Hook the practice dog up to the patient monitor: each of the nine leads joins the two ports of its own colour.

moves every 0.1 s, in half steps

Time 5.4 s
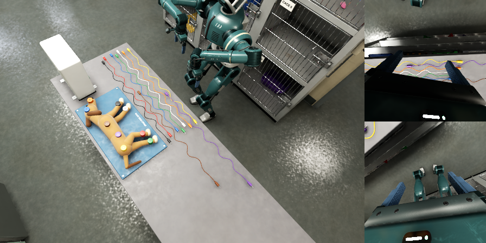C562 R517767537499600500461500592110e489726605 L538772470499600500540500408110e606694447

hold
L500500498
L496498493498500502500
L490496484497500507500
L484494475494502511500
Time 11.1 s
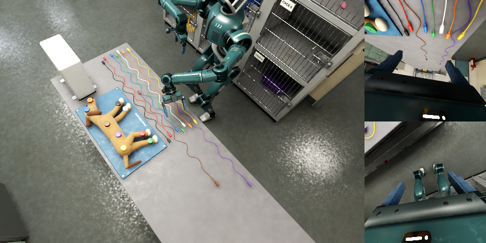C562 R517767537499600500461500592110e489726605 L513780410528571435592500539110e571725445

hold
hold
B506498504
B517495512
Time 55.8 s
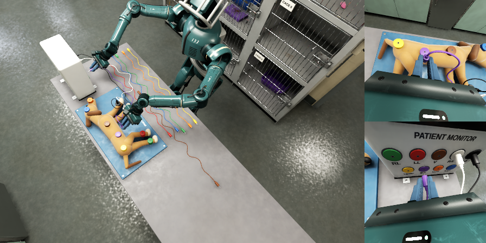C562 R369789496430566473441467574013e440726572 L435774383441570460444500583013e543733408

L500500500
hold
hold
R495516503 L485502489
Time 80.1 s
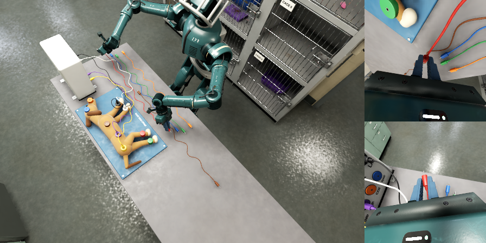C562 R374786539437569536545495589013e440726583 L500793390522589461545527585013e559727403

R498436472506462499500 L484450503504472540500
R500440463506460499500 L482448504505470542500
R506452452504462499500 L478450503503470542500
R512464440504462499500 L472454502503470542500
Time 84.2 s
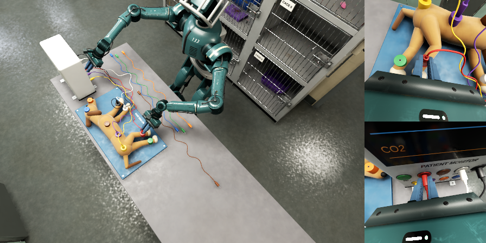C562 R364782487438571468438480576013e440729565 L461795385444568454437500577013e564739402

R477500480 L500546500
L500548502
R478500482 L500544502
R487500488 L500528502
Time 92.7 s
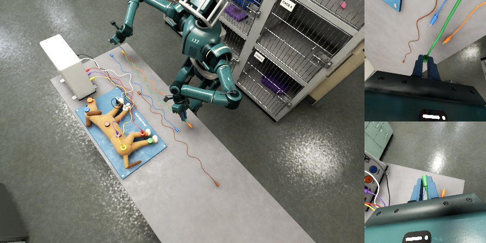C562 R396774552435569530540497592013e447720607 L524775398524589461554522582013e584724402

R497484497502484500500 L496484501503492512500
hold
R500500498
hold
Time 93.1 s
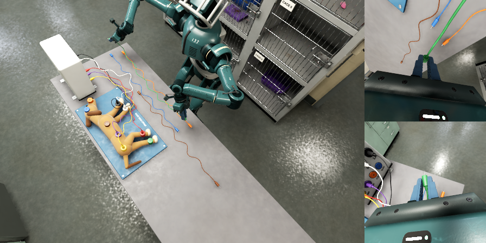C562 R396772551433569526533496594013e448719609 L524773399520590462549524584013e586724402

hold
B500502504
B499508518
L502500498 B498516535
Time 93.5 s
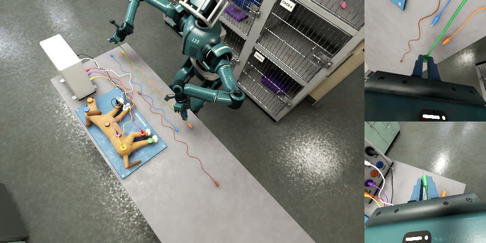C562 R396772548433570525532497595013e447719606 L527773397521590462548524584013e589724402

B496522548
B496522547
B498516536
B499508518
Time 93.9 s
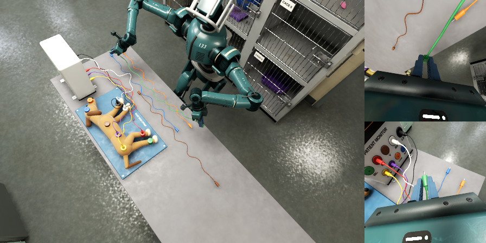C562 R402771520430569517519496598013e444719585 L551773387525591466537523590013e612724401

B500506515
B501512526
B502519543
B502522549
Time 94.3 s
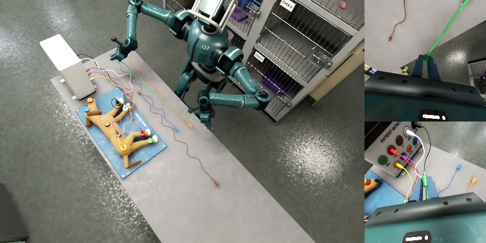C562 R404772508429570512514497599013e443719572 L560772385528590467531524592013e624724401

B502519540
B501511523
R497502505
hold
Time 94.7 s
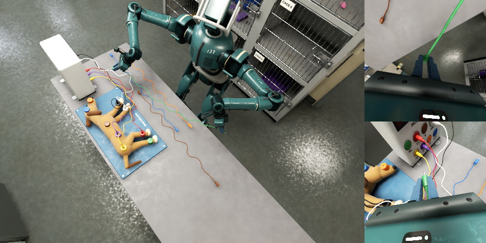C562 R411771486428569505504496600013e443719557 L579773379531591470522523595013e637724402

hold
hold
hold
hold
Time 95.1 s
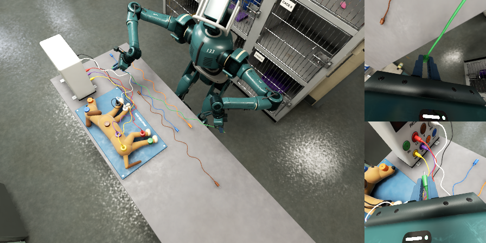C562 R410772487428569505504496600013e443719558 L578773379531590470522524595013e637724402

hold
hold
hold
R494500501502494500500 L482502500500496508500
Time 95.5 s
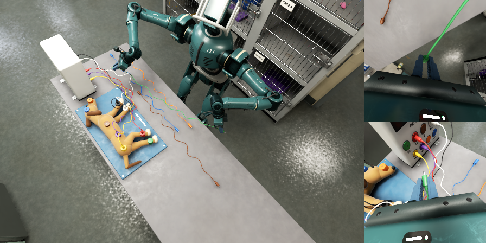C562 R410772487428569505504496600013e443719558 L578773379531590470522524595013e637724402

R486500503504490501500 L457502501500490518500
R475502507507484503500 L418504501498484529500
R463502510507478503500 L388506502497482535500
R457502511509476502500 L370506503499480541500
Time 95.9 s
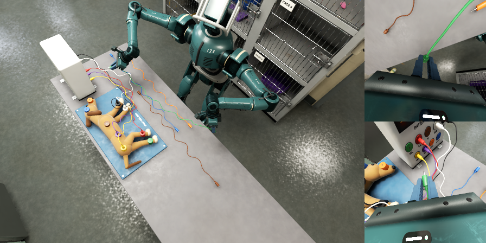C562 R406772488427568500493492599013e443721562 L563773380517595472508527596013e629723399

R457502511509476502500 L365506502499480543500
R459502507509476502500 L367506502499478543500e434494486
R460502503509476502500 L369504501499478541500
R459502501509476502500 L367504502499480541500
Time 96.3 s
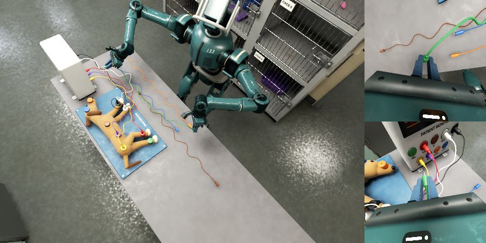C562 R398772490427568493478486597013e445723568 L539774380495596472487527595013e615722396

R458502497509474502500 L367504500497480544500
R459500490509476502500 L371510499497480544500
R460500484509476504500 L371518499499478543500
R464500477507476505500 L375534498499478543500
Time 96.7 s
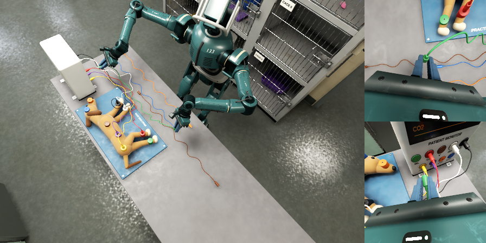C562 R388772488428567483459479589013e445724569 L508777380469590469463519591013e600725394

R468500474507476503500 L383548498497478542500e433538502
R472498473509476502500 L398552499497480542500e444542504
R477498476509476502500 L414546498497480542500e456544505
R484500483507480503500 L440534497497484535500
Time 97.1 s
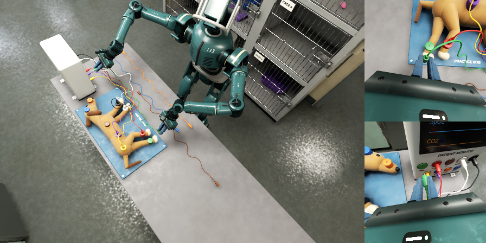C562 R382773482431567474445473579013e444723566 L485786380449577461446506584013e588734395

R490500490504486501500 L465520497499488525500
R495498495 L484506499499494515500
L494504501
hold
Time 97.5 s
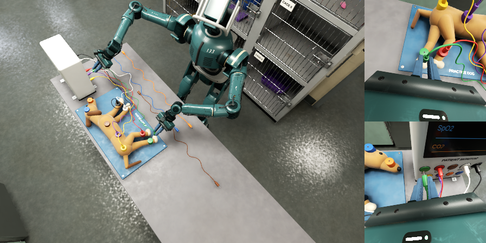C562 R380773481432568471440471574013e444723566 L480789380442570458441500581013e586738395

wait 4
R500500502
hold
hold
hold
R497518503 L485502487
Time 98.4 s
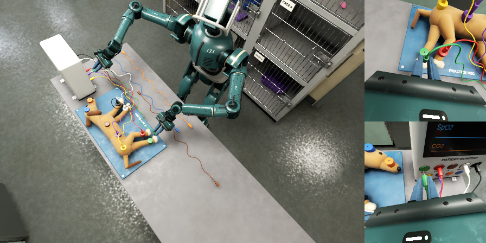C562 R380773481432568472440471575013e444723566 L480789380443570458441500581013e586738395

R489534506 L471506478
R482544504 L464512473
R480538500 L468514474
R482524494 L482514481
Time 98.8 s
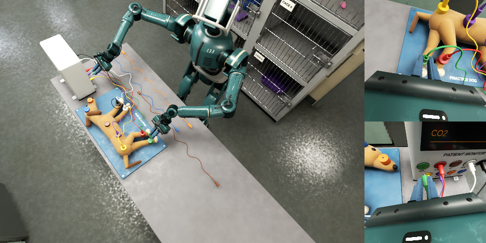C562 R377780482432568472440471575013e443725565 L474791375443570458441500581013e580740397

R486508491 L494514493
R490500490 L500516500
R490498492e499490486 L500514500
R490500492 L500516500
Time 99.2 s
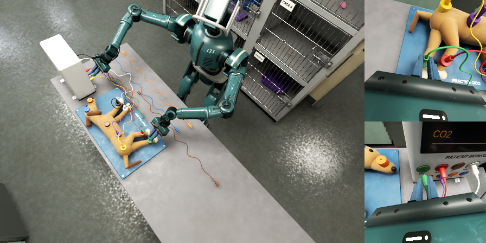C562 R375782480432568472440471575013e443725561 L473794374442570458441500581013e579742398

R490498492 L500516500
R493500495
hold
hold
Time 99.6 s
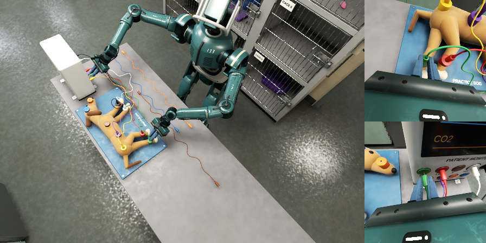C562 R374781479432568472440471575013e442724560 L473795374442570458441500581013e579743398

hold
R490500492 L500518500
R483500487 L500530500
R480500484 L500536500
R478500482 L500542500
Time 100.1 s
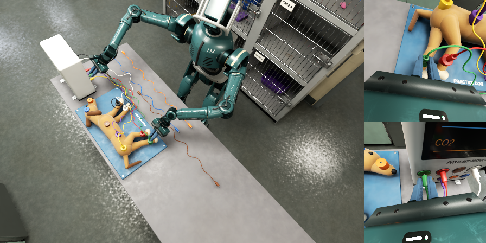C562 R373781478433569472440471575013e442724557 L473797374441568457441500581013e579744398

R473500479 L500548500
R475500481 L502548500e493510504
hold
R478500484 L500546500
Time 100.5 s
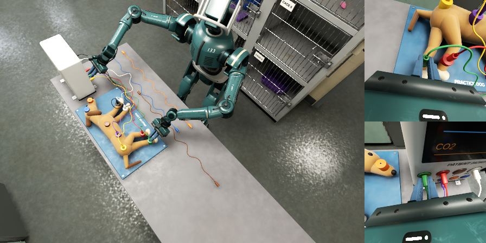C562 R372782478433569473440471574013e442724555 L473798374440567456441500581013e579745398

R488500490 L500528500
R495500497 L500510500
R498500498 L502506500
hold
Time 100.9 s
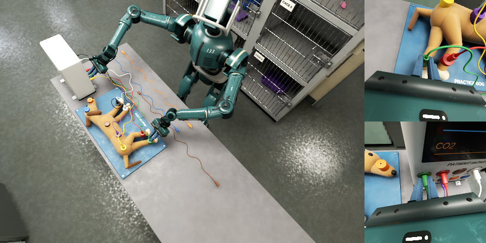C562 R372782478433568472440471575013e442724557 L473798374442569458441500581013e579744398

hold
R500500500 L500500500
R502500502 L500496500
L502494500
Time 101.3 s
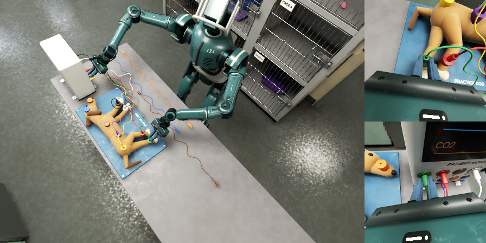C562 R372782478432568472440471575013e442724558 L473798374442570458441500581013e579743398

hold
hold
L500498502
hold
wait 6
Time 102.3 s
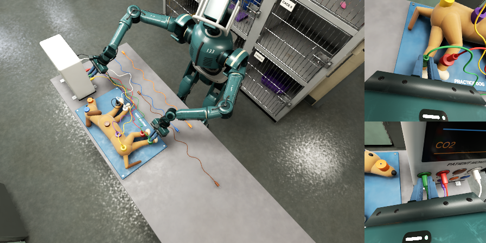C562 R372782478432568472440471575013e442724558 L473798374443570458441500581013e578743398

R503500503500500500510 L500498500500500500510
R503500503500500500507 L500498500500500500507
L502500500
hold
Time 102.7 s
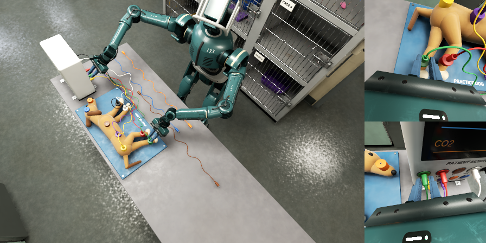C562 R372782478432568472440471575020e442725558 L473797374442570458441500581020e578743398

R502498500 L502500502
R509492502 L509488506
R518482508500502500500 L521472514500502498500
R534466515498508500500 L543454521498506492500
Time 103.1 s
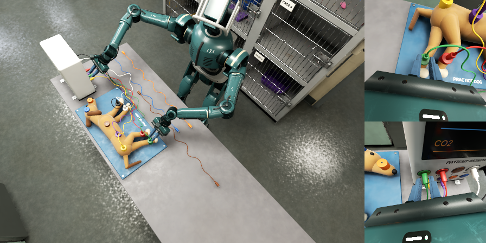C562 R374780479432568472440471575020e442724560 L475795376443570458441501581020e581742397

R549454518496516501500 L565446519498512482500
R560456514496528499500 L583456495498520470500
R567468506494536499500 L591474468496528460500
R571482495492538500500 L591490448495530458500
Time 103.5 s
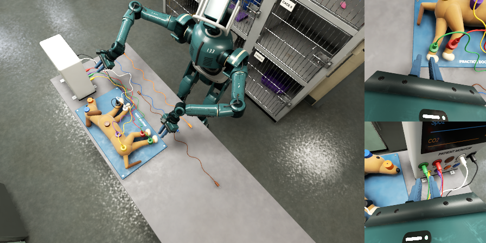C562 R386771482428567482455474585020e444721563 L491786375452579463454514588020e592733394

R573490488492538502500 L589496438495530458500
R576494484492540502500 L590498434495528456500e531474500
R576498482494540499500 L590498434495528456500
R576502482494538499500e500480433 L588496434495530458500
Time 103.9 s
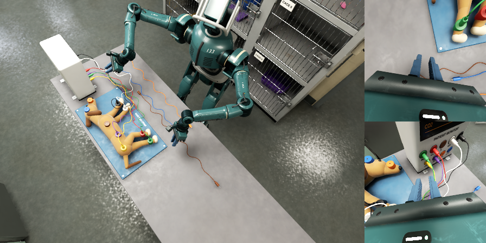C562 R402769479424565499481479596020e443718553 L510785361471590467479528594020e600728394

R576502482492538500500 L590496434495530458500
R576502482492540502500 L592494431495530456500
R576504482492540502500 L590494432495530456500
R576512482492540500500 L588494432495530456500
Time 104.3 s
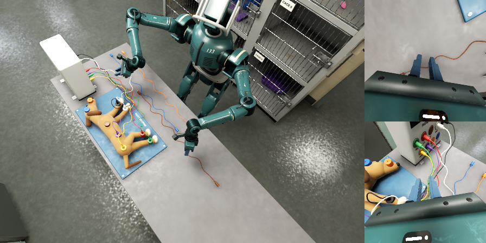C562 R418770475426565517509485598020e444716538 L529784347493594468510533594020e602726394

R572524483492538500500e515500425 L588498434495528458500
R565540486492538502500e522490424 L588504432495528458500
R559552487492538502500e525494425 L587514430493530459500
R551558489490540500500e521512434 L584526433493530457500
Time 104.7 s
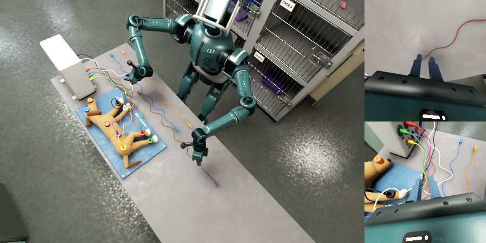C562 R432777472432566533536491593020e448715522 L548785333514592463538529588020e602726394

R547564492490540500500e516532441 L582538435493530457500
R545568492492538500500e519530445 L579544438495528458500
R543566491492538502500e520532449 L575544441495528458500
R541558491492538502500e517534457 L568540445495530458500
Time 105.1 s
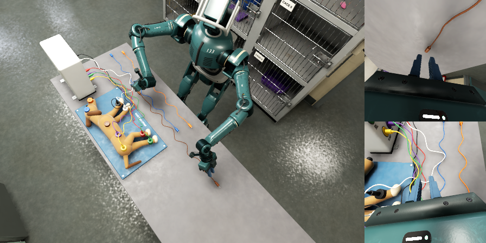C562 R442791471443568547561496579020e452722509 L565793319533583455563516576020e600731394

R536550494492536500500 L557534453494528460500
R526536497492530500500 L542522466495522468500
R516522499494522501500 L524512480497516476500
R508510498 L510504492
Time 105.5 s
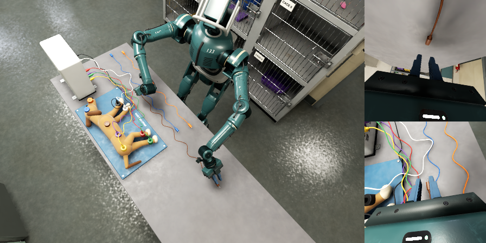C562 R448799470454570555577500564020e454728505 L574799312544572446577502564020e598735394

L503502497499504496500
hold
hold
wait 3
R498498500
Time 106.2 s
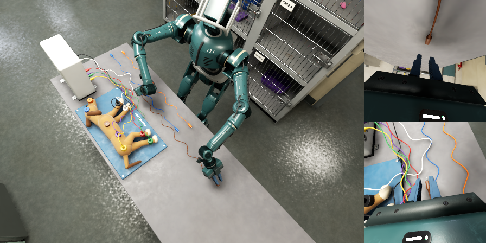C562 R448800470455570555577500564020e454728504 L574799311544571445578501563020e599735394

hold
hold
R500504500 L500502500
R502518500 L500518500
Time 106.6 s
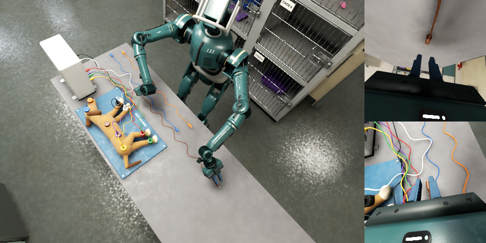C562 R448800470455570555577500563020e454728504 L574799311544571445578501563020e599735394

R502536500 L500536498
R502548500 L500546498
R500548500500502498500 L500548498
R500540500 L500540500
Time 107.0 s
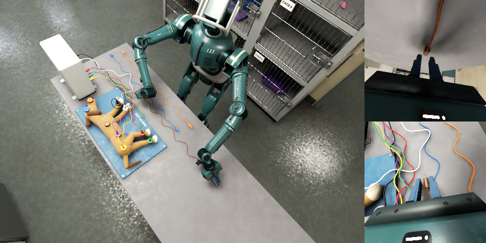C562 R448808470455570555578500563020e455734503 L574808311544571445578501563020e596740394

R500528498500500500497 L500526500
R497514497 L500512500
R493504495
R491500494 L500502500
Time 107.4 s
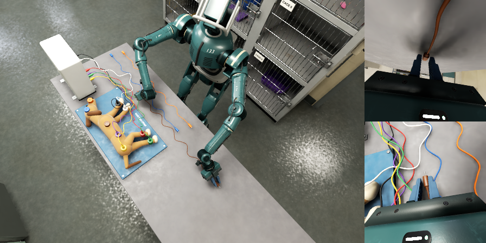C562 R447812469455570555578500563017e455736502 L574811311544571445578501563020e594742394

R492500493
R497502497 L500504500
R500506498 L500504500
R500508500 L500508500
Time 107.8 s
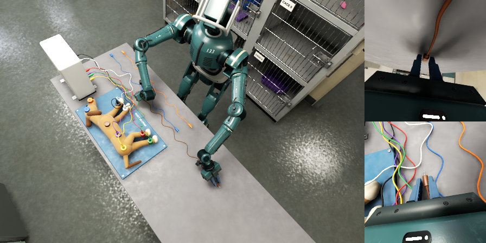C562 R447813468456570555578500563017e456737501 L574812311544571445578501563020e594743394

R500510500 L500508500
L500506500
hold
hold
R500504500500500498483 L500504500500500500480
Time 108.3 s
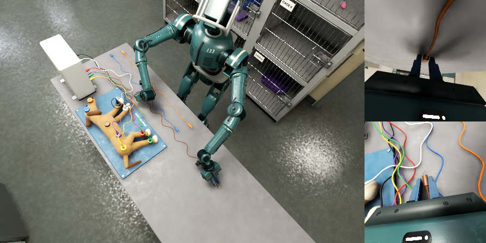C562 R447813468455570556578500563016e456737501 L574813311544571444578501563020e594744394

hold
hold
hold
hold
hold
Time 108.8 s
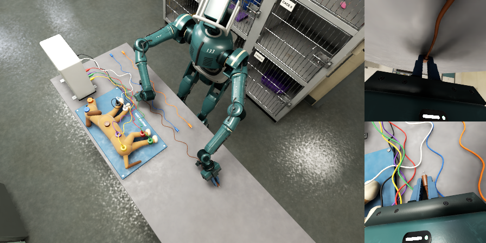C562 R446813468456570555578500563013e456737501 L574813311544570444578501563013e594744394

R500488500 L500488500
R500466500500498500500 L500466500500500502500
R498426498502490500500 L500426502500494508500
R498396498504480501500 L499398506502488518500
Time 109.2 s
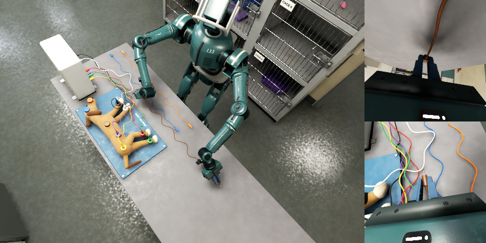C562 R446806468454570554576499565013e455732503 L574805311543571445577503564013e597739394

R495380497506468501500 L500384508504480528500
R493380497510458500500e503404526 L500388510504474536500
R493392495513452501500e511404524 L499398513504470538500
R495408495511454502500e512422526 L498412511504472538500
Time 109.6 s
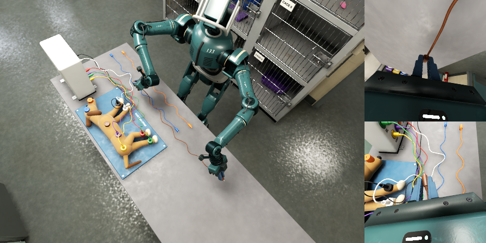C562 R445779467437566540550495586013e455713508 L574779314531583455560520578013e606727394

R495434495508462500500 L497438507503476532500
R497458497506472501500 L499462504501482524500
R499482496504486501500 L498482500501490512500
R500496498
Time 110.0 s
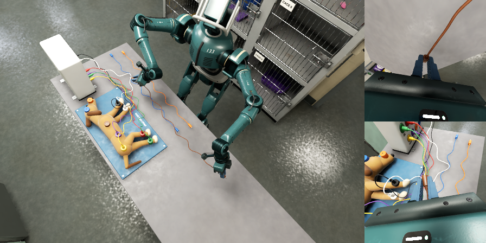C562 R444771466431565532535492593013e456706512 L574772314523588459547527584013e610723395

hold
R500500500500500500500
R500500500
B500499500
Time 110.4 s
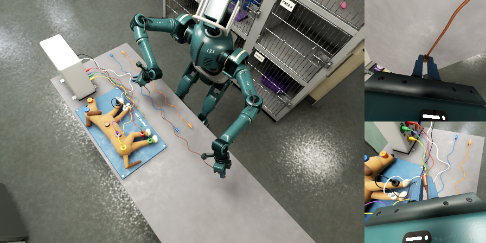C562 R444771466431565532535491593013e456706512 L574772314523588459547527584013e610723395

B499495497
B498489493
B498482489
L498498502 B497476485
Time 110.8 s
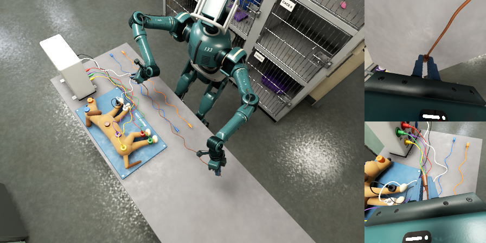C562 R440771473432565534537491592013e453706517 L566772318522588458549527583013e605723397

B496471482
B495467480
B495465479
B494465479
